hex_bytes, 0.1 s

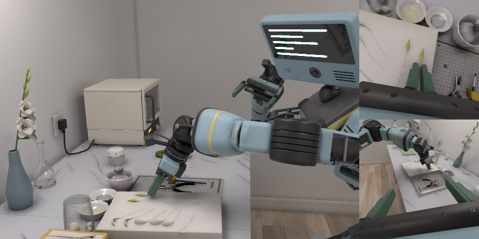R 236 272 1278, -56 29 -78, -82 -33 46, 110. L -89 460 983, -52 85 6, 10 -1 100, 7. Camera 513, -1 25 97, 100 3 0

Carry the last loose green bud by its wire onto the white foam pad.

80080080080080080000083580673C800800800EBE
